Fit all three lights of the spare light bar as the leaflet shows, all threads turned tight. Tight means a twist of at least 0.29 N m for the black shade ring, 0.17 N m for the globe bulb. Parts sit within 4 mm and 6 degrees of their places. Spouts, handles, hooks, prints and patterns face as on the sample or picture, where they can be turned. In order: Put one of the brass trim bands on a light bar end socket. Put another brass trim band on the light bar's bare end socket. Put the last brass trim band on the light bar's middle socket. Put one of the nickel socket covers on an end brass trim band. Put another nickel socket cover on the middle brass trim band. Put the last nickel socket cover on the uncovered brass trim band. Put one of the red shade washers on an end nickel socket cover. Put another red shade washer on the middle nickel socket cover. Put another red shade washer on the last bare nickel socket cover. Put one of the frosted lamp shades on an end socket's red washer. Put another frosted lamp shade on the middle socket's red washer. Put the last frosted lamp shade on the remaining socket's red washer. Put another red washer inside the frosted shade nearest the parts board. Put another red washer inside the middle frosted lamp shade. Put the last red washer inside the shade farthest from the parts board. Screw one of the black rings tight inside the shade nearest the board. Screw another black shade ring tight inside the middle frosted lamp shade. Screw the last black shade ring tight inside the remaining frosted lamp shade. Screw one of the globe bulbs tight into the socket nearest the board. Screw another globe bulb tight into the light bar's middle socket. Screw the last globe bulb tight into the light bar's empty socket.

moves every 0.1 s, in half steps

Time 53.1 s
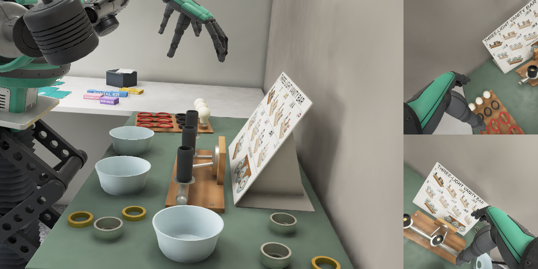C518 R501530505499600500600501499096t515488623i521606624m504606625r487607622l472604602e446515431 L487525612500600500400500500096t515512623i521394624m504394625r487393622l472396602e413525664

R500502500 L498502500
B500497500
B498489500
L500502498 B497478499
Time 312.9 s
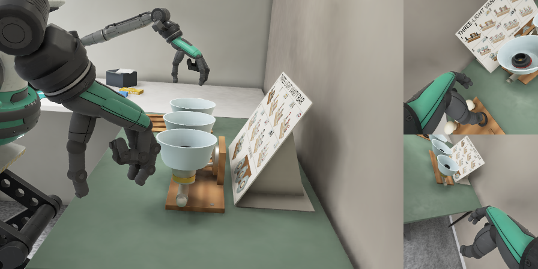C518 R477553373500600500576500565062t514508624i523585625m506585626r490540566l478539560e385539357 L496562602500600499401500512070t515496624i524411626m506410626r490459566l479461560e395545614

L499518564502426502500
L496528560502426502500
L496538556502426500500
L498552548502426500500
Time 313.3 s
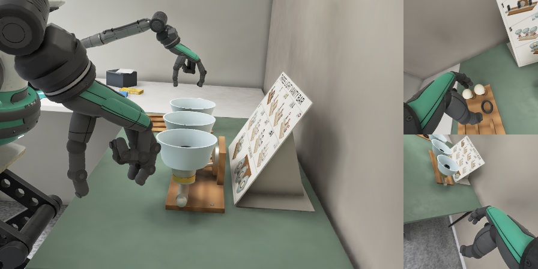C518 R477553373500600500576500565062t514508624i523585625m506585626r490540566l478539560e385539357 L496568614501600500409500459070t515496624i524411626m506410626r490459566l479461560e393547614

L498560538500426500500
L499566524500426502500
L499568516500424502500
L500572508502424502500
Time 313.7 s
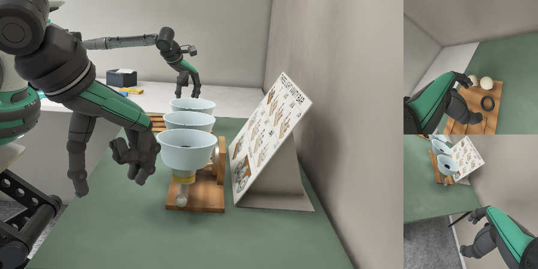C518 R477553373500600500576500565062t514508624i523585625m506585626r490540566l478539560e385539357 L495581619500600499442499418070t515496624i524411626m506410626r490459566l479461560e396544614

L500570504502426500500
L500566500502432500500
L500558500500440500500
L500544498500462500500
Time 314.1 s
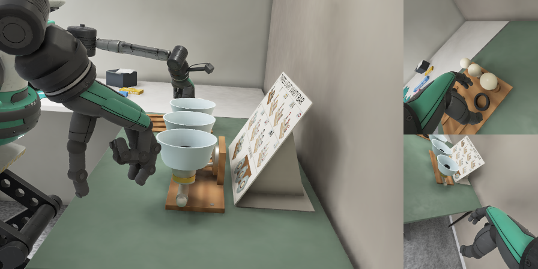C518 R477553373500600500576500565062t514508624i523585625m506585626r490540566l478539560e385539357 L496594620500600500484500401070t515496624i524411626m506410626r490459566l479461560e407539613

L498530500500482500500
L498518500500494500500
L500510500
hold
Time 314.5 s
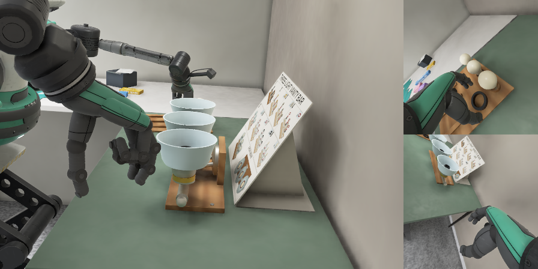C518 R477553373500600500576500565062t514508624i523585625m506585626r490540566l478539560e385539357 L495597620500600500489500401070t515496624i524411626m506410626r490459566l479461560e409539612

hold
hold
L500518498t500497500i500503500m500503500
L500536498t500495500i500504500m500505500
L500542498i500504500m500505500
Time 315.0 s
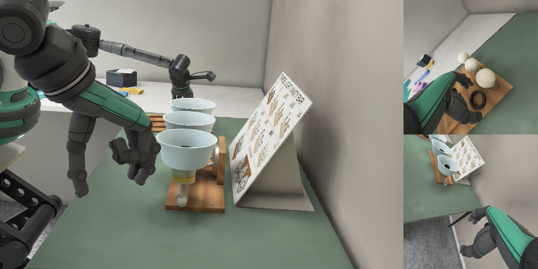C518 R477553373500600500576500565062t514508624i523585625m506585626r490540566l478539560e385539357 L495599619500600500489500401067t515494624i524412626m506412626r490459566l479461560e410539612

L498534500t500496500i500504500m500505500
L498520500t500496500i500505500m500505500
Lt500496500i500505500m500505500
Lt500496500i500505500m500505500
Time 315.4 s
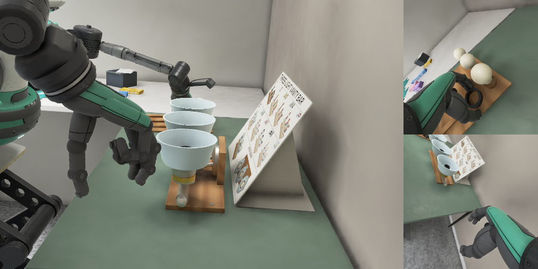C518 R477553373500600500576500565062t514508624i523585625m506585626r490540566l478539560e385539357 L495605619500600500489500401055t515489624i524418626m506419626r490459566l479461560e411540612

Lt500496500i500505500m500506500
Lt500496500i500505500m500506500
Lt500496500i500505500m500506500
Lt500501500i500506500m500500499
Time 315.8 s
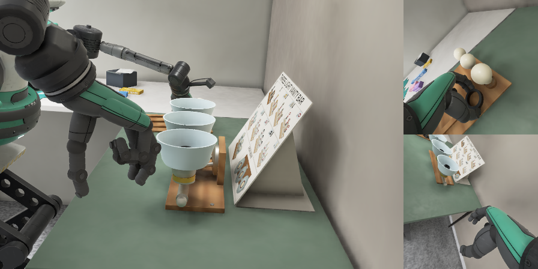C518 R477553373500600500576500565062t514508624i523585625m506585626r490540566l478539560e385539357 L495605619500600500489500401046t515486625i524424626m506425626r490459566l479461560e411540612

Lt500492499i499503499m500504498r500500499l500500499
Lt501483498i499506499m500507498r500500497l501500497
Lt502475495i499509498m500510497
L500498500t502477496r500500497l501499497
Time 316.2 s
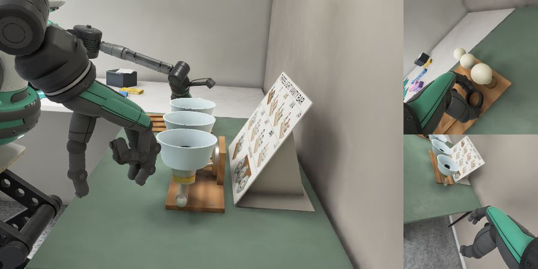C518 R477553373500600500576500565062t514508624i523585625m506585626r490540566l478539560e385539357 L495605619500600500489500401044t515484624i524425625m506426625r490460564l479461557e411540612

L500478500t502477496i499512498m500512497r500500497
L500454500r500500497l500500498
L500424500r500500497l500500498
L502402500
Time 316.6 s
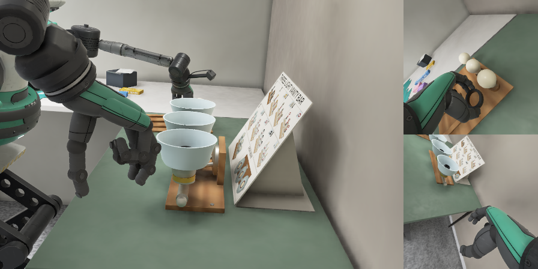C518 R477553373500600500576500565062t514508624i523585625m506585626r490540566l478539560e385539357 L495595619500600500489500401043t515484625i524426626m506426625r490460560l479460555e409539612

L502390496r500499497l500499498
L502392488
L501398466
L502410444r499499498l500499498e524470493
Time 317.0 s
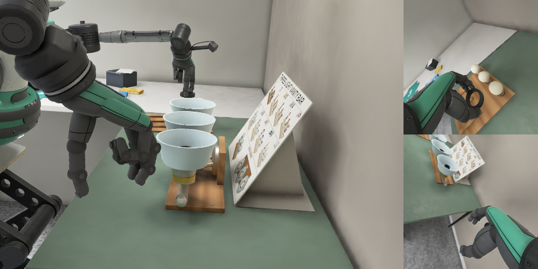C518 R477553373500600500576500565062t514508624i523585625m506585626r490540566l478539560e385539357 L495573616500600500489500401043t515484625i524426626m506427625r490459558l479459553e410536612

L503428420500502500500e531466487
L504452402e539466484
L502480392e545466480
L504496388
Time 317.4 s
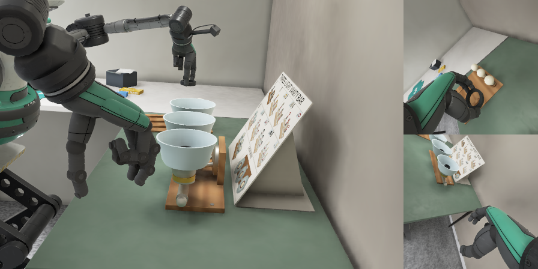C518 R477553373500600500576500565062t514508624i523585625m506585626r490540566l478539560e385539357 L496562600501600500488500401043t515484625i524426626m506427625r490458556l478458551e417530609

L503502386e549462474
L501504386e555456466
L501502386e554450460
L501504386498502502500e558452452
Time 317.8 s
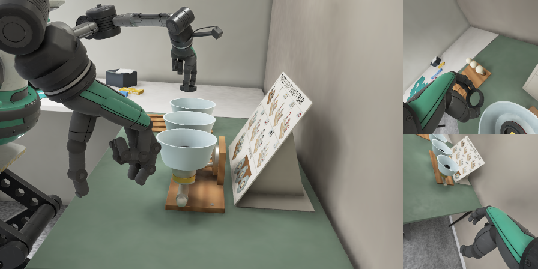C518 R477553373500600500576500565062t514508624i523585625m506585626r490540566l478539560e385539357 L496562574501600501488501401043t515484625i524426626m506427625r490458556l478458551e428521603

L503506386e556446444
L504504388e551434432
L502502388e547430422
L502502388e545442418
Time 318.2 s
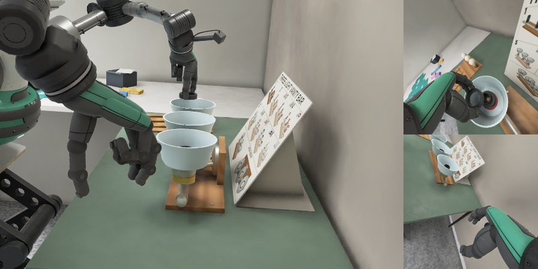C518 R477553373500600500576500565062t514508624i523585625m506585626r490540566l478539560e385539357 L497562550500600501487500401043t515484625i524426626m506427625r490458556l478458551e440509589

L501504386e543450412
L504504388e538456406
L504500388e534464405
L502502388498502500500e528468399
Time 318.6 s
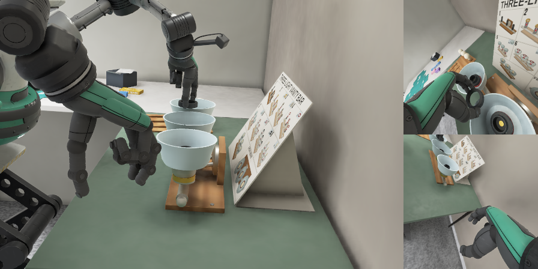C518 R477553373500600500576500565062t514508624i523585625m506585626r490540566l478539560e385539357 L498562527500600500487500401043t515484625i524426626m506427625r490458556l478458551e448500570

L502502388e524476399
L502502388e526492399
L502502388e526506401
L504502388e520512403
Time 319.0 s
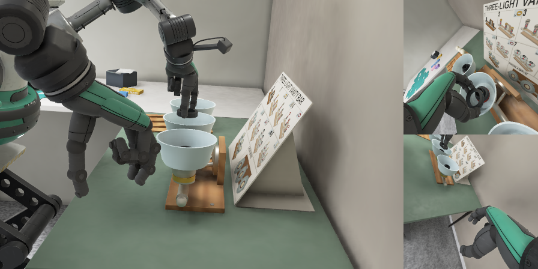C518 R477553373500600500576500565062t514508624i523585625m506585626r490540566l478539560e385539357 L498562503499600500486500401043t515484625i524426626m506427625r490458556l478458551e454497549

L504502388500502498500e514516401
L502502390500502498500e514530407
L500504398e517544417
L501510416e515550433
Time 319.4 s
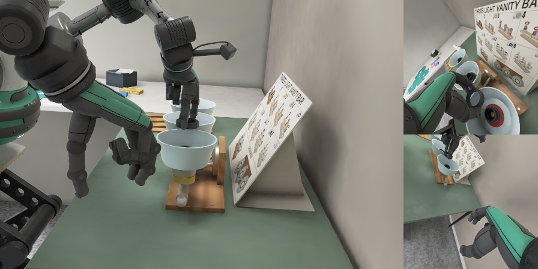C518 R477553373500600500576500565062t514508624i523585625m506585626r490540566l478539560e385539357 L499562480500600501486501401043t515484625i525426626m506427625r490458556l478458551e457504529

L502516448e512542459
L501522478e509528486
L500518496e506514502
Le504506502
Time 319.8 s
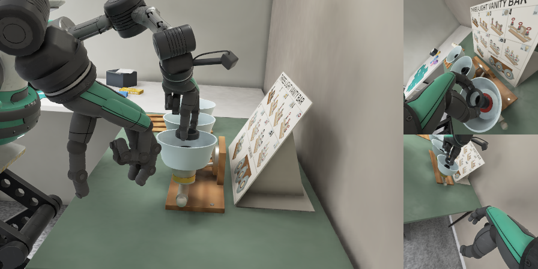C518 R477553373500600500576500565062t514508624i523585625m506585626r490540566l478539560e385539357 L499566473500600500486500401042t515484625i525426626m506427625r490458556l478458551e459511523

L498504502
L500504502
hold
hold
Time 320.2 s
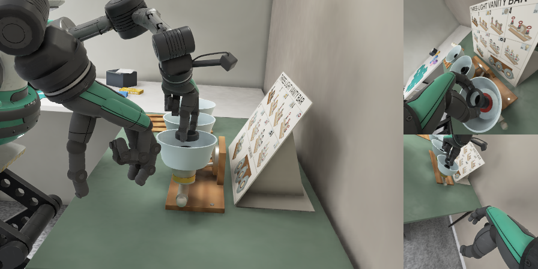C518 R477553373500600500576500565062t514508624i523585625m506585626r490540566l478539560e385539357 L499566473500600500486500401042t515484625i525426626m506427625r490458556l478458551e460511524

L500500500
hold
L498504500
L498514500
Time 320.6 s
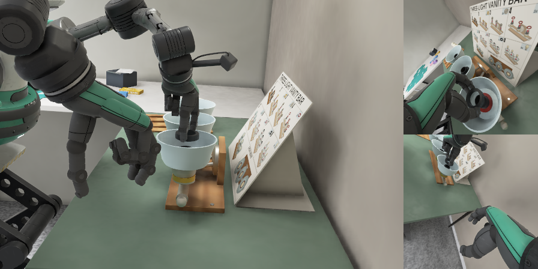C518 R477553373500600500576500565062t514508624i523585625m506585626r490540566l478539560e385539357 L499566473500600500486500401042t515484625i525426626m506427625r490458556l478458551e460511523

L496526500e506514506
L496530500e510522506
L498530500e510522504
L500524500e506518506
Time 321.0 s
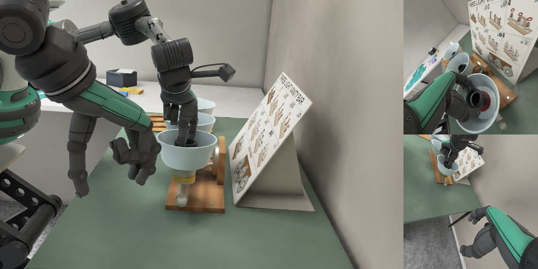C518 R477553373500600500576500565062t514508624i523585625m506585626r490540566l478539560e385539357 L498572473500600500486500401042t515484625i525426626m506427625r490458556l478458551e462515524

L500522500
L500520502
L500518500
Lt503477495i498512497m500510497r500499500
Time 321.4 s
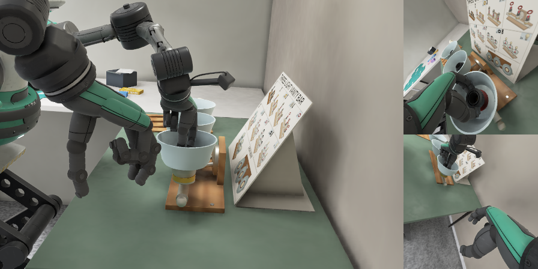C518 R477553373500600500576500565062t514508624i523585625m506585626r490540566l478539560e385539357 L498575473500600500486500401042t515484625i525426626m506427625r490458556l478458551e463518524

L498506500
hold
hold
L500506500500546502500e507506534
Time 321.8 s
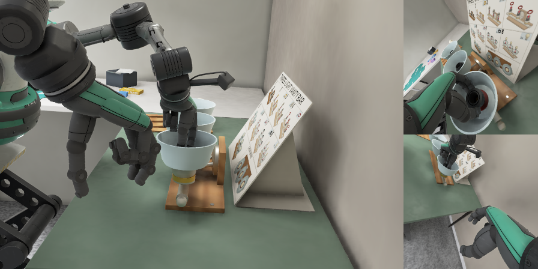C518 R477553373500600500576500565062t514508624i523585625m506585626r490540566l478539560e385539357 L498575473500600500483500401042t516484624i525425625m506428625r490457556l478458551e463518524

L500506500498590502500
L500506500498612500500e503476580
L498506498498614500500
L498506498500616500500e494482594
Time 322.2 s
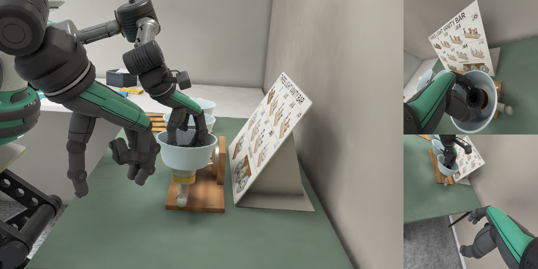C518 R477553373500600500576500565062t514508624i523585625m506585626r490540566l478539560e385539357 L499575474500600500419500441042t517483624i524425625m506427625r490457556l478458551e464516539

L498506496498616500500t500478496
L496506496498616500500e486502603
L494504496498616500500
L494504496500616500500e480522595
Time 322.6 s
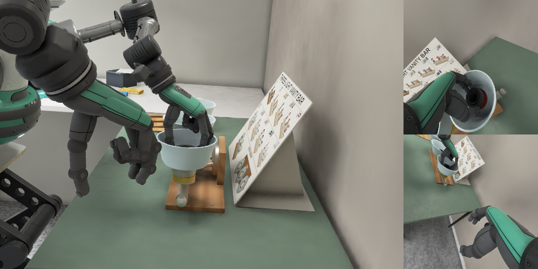C518 R477553373500600500576500565062t514508624i523585625m506585626r490540566l478539560e385539357 L499575473500600500402500518042t516482624i524424625m506426625r490457556l478458551e461516559

L492506496498614502500
L492504496498608502500
L492504496498600500500e492540542
L492504498498596500500e499540522
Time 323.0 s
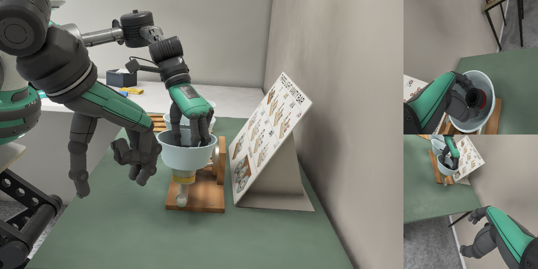C518 R477553373500600500576500565062t514508624i523585625m506585626r490540566l478539560e385539357 L500575473501600501439500580042t514482624i524424625m506425625r490457556l478458551e458524572

L492504498498596500500
L492504498498598502500t505480496i498515498m500513497e518570487
L492504498498606502500e525570463
L494504498500612502500e529552437
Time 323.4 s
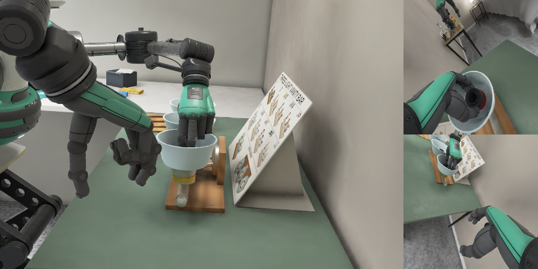C518 R477553373500600500576500565062t514508624i523585625m506585626r490540566l478539560e385539357 L500576473500600500496500600042t513482624i524424626m506426625r490457556l478458551e461536570

L492504498500616500500
L492504500500616502500
L494504500500616502500e522496389
L494504502500616500500e515480381
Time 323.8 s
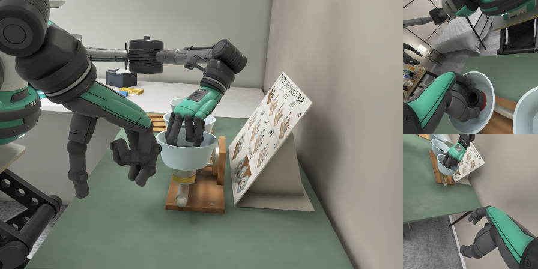C518 R477554373500600500576500565062t514508624i523585625m506585626r490540566l478539560e385539357 L499576472500600500577500564042t514484625i524426626m506427625r490457556l478458551e467540551

L496504502500616500500t505477495i498512497
L496504502502608500500e493476380
L496504502502590500500e486454402
L496504502502574500500e479430421
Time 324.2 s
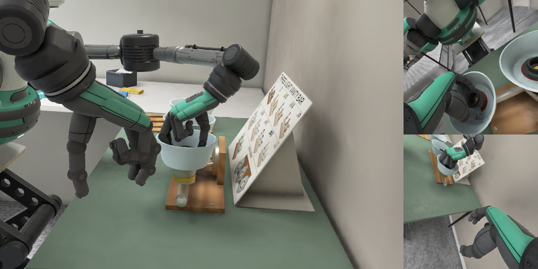C518 R477553373500600500576500565062t514508624i523585625m506585626r490540566l478539560e385539357 L499576472500600499600500500042t516485625i523426625m506429625r490457556l478458551e466534528

L498504504502566500500m501508497e473424423
L500504504500566500500e465432423
L502502504500566500500e461446423
L502502504500568500500e464460439
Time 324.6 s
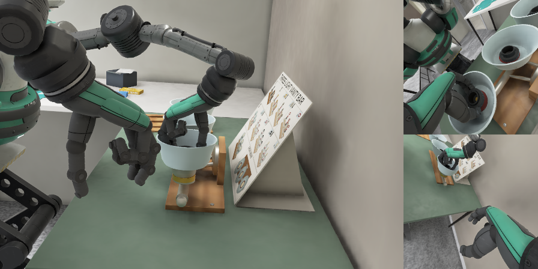C518 R477553373500600500576500565062t514508624i523585625m506585626r490540566l478539560e385539357 L498576472500600500589500455042t517484624i523426625m506428625r490457556l478458551e460521513

L502502504500558500500
L502502502500534500500t501477495
hold
hold
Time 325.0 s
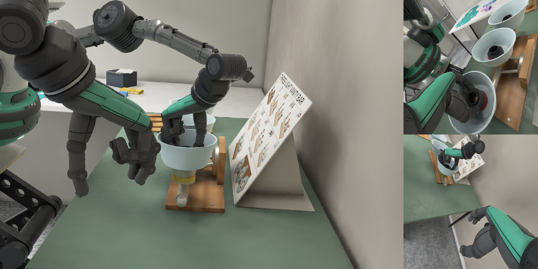C518 R477553373500600500576500565062t514508624i523585625m506585626r490540566l478539560e385539357 L498576472500600499577500437042t516484624i523425625m506427625r490457556l478458551e457518509

hold
L502506502500496500500t501486498i499507499m500506499
L502506502500494500500t500498500i500501500m500501500
L502506502500494500500t500501500i500499500m500499500
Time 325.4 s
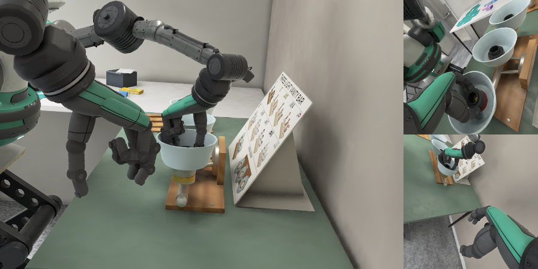C518 R477553373500600500576500565062t514508624i523585625m506585626r490540566l478539560e385539357 L498576472500600500579500438044t515485624i524424625m506426625r490457556l478458551e457518509

L502504500500492500500t501501500i500499500m500499500
L500498500500486500500t501502500i500498500m500498500e494490494
L500490500500474498500t501502500i500498500m500498500
L500490500500444498500t500504500i500496500m500494500r500501502l500501502
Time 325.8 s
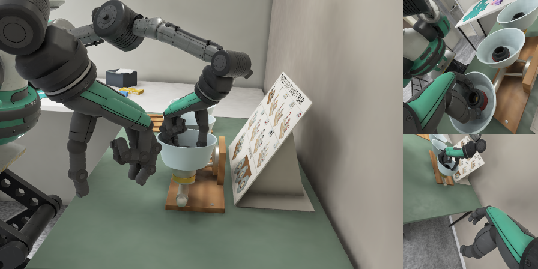C518 R477553373500600500576500565062t514508624i523585625m506585626r490540566l478539560e385539357 L499574472501600500587499450050t516487624i524422625m506423625r490457556l478458551e456517508

L498500500500410500500t500502500m501494500r500503504l500501503
L500504502500392502500t499500500m501496500r500502506l501503504e536502591
L500502502500388502500t500499500m500499500l501501505e537498619
L500500502500388500500e526498639
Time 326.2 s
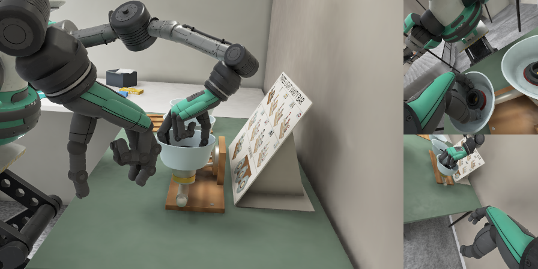C518 R477553373500600500576500565062t514508624i523585625m506585626r490540566l478539560e385539357 L499575472500600501597500523054t515488624i524419625m506418625r490460562l479461556e463518525

L498496502500388500500r500500502l500500503e516502643
L498496500498388500500r500500502e504514646
L498500500498388500500r500500502l500500502e493524638
L500498500498386498500r500500502
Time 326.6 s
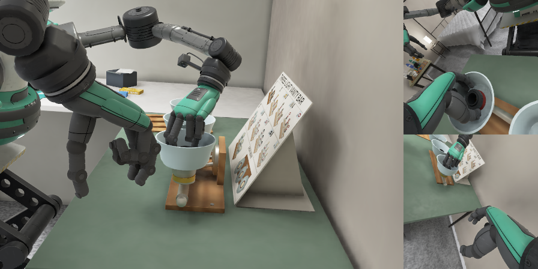C518 R477553373500600500576500565062t514508624i523585625m506585626r490540566l478539560e385539357 L499575473499600501552499585054t515488624i524419625m506419625r490460565l478461559e464521553

L500496498498386498500
L498498498498388498500
L498498498498390498500e447406528
L498498498500392498500
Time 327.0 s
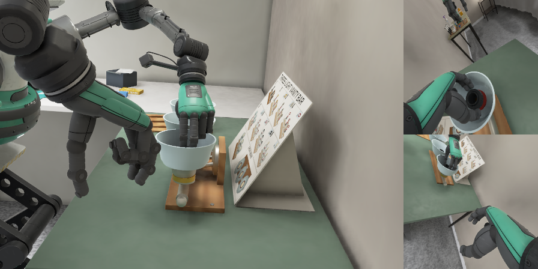C518 R477553373500600500576500565062t514508624i523585625m506585626r490540566l478539560e385539357 L499575473500600501475499597054t515488624i524419625m506419625r490460566l478461560e456509566

L496500498500398500500e421352429
L496500498500408500500
L498500500500420498500
L502500502500426498500
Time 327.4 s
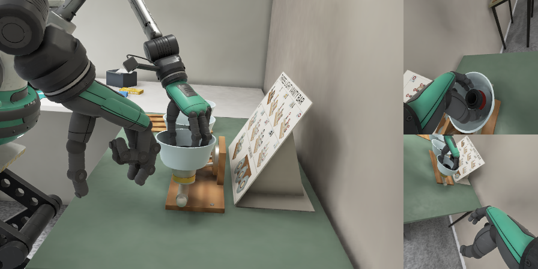C518 R477553373500600500576500565062t514508624i523585625m506585626r490540566l478539560e385539357 L498574472500600500423500564054t515488624i524419625m506419625r490460566l478461560e439482546

L502502504502432500500e434458401
L500502502502436500500e470486449
L500502500500440500500e491498474
L502500500500438498500e499502476
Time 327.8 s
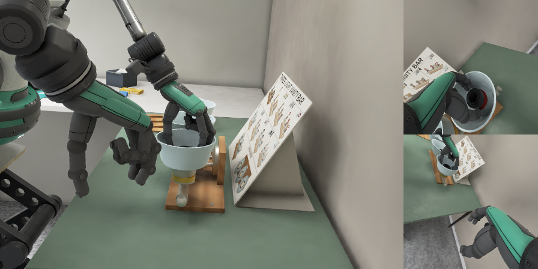C518 R477553373500600500576500565062t514508624i523585625m506585626r490540566l478539560e385539357 L499574473500600500403500523054t515488624i524419625m506419625r490460566l478461560e430477531

L500502498502422500500e515514475
L500502496500402500500e537528475
L498504498500392500500e559546478
L500504500500388500500e573562477
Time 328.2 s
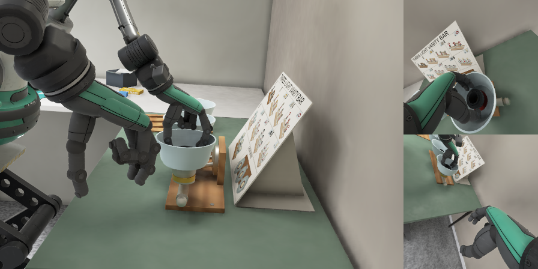C518 R477553373500600500576500565062t514508624i523585625m506585626r490540566l478539560e385539357 L499574472501600500410501456054t515488624i524419625m506419625r490460566l478461560e437482526

L500504500500388502500e581578477
L498502498500388502500e581592477
L498504500500388502500e575602477
L498506500500388502500e567612477
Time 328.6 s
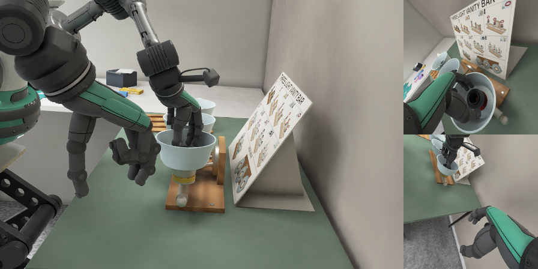C518 R477553373500600500576500565062t514508624i523585625m506585626r490540566l478539560e385539357 L499574472501600500469500405054t515488624i524419625m506419625r490460566l478461560e453500521

L500504500500388502500e553612476
L498506504500392504500e523574463
L498508504500428504500
L500502500500470500500
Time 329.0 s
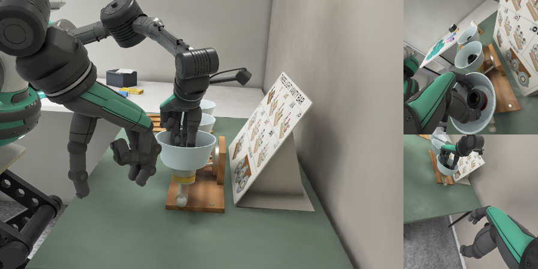C518 R477553373500600500576500565062t514508624i523585625m506585626r490540566l478539560e385539357 L499574473500600500529500404054t515488624i524419625m506419625r490460566l478461560e459515515

L498502500500494500500
hold
Lt500498500i500502500m500502500
L500510500500502500500t500495500i500505500m500505500
